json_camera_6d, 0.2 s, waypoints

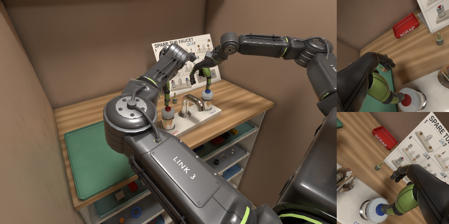R 150 -129 829, 3 83 56, -69 -39 61, 67, tips 16 7 125, 24 88 125, 7 88 125, -10 41 66, -22 39 60. L -36 -51 716, 2 83 56, 69 39 -61, 68, tips 15 -6 125, 24 -89 125, 6 -89 125, -10 -40 66, -22 -39 59. Base. Camera 505, -1 -82 -57
{"right": {"position": [0.150, -0.129, 0.829], "rotation": [-0.720, 0.405, -0.563, -0.693, -0.388, 0.607], "gripper": 0.067, "thumb": [0.016, 0.007, 0.125], "index": [0.024, 0.088, 0.125], "middle": [0.007, 0.088, 0.125], "ring": [-0.010, 0.041, 0.066], "little": [-0.022, 0.039, 0.060]}, "left": {"position": [-0.036, -0.051, 0.716], "rotation": [0.720, -0.401, 0.566, 0.694, 0.390, -0.606], "gripper": 0.068, "thumb": [0.015, -0.006, 0.125], "index": [0.024, -0.089, 0.125], "middle": [0.006, -0.089, 0.125], "ring": [-0.010, -0.040, 0.066], "little": [-0.022, -0.039, 0.059]}, "base": [0.000, 0.000, 0.000]}

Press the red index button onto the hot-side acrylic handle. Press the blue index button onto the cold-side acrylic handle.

{"right": {"position": [0.162, -0.149, 0.813], "rotation": [-0.722, 0.404, -0.561, -0.691, -0.401, 0.601], "gripper": 0.065, "thumb": [0.016, 0.008, 0.125], "index": [0.024, 0.088, 0.126], "middle": [0.007, 0.089, 0.126], "ring": [-0.010, 0.041, 0.066], "little": [-0.021, 0.039, 0.060]}, "left": {"position": [-0.046, -0.081, 0.711], "rotation": [0.721, -0.400, 0.566, 0.693, 0.400, -0.600], "gripper": 0.068, "thumb": [0.015, -0.005, 0.125], "index": [0.023, -0.089, 0.125], "middle": [0.006, -0.089, 0.125], "ring": [-0.010, -0.040, 0.065], "little": [-0.021, -0.039, 0.059]}, "base": [0.000, 0.000, 0.000]}
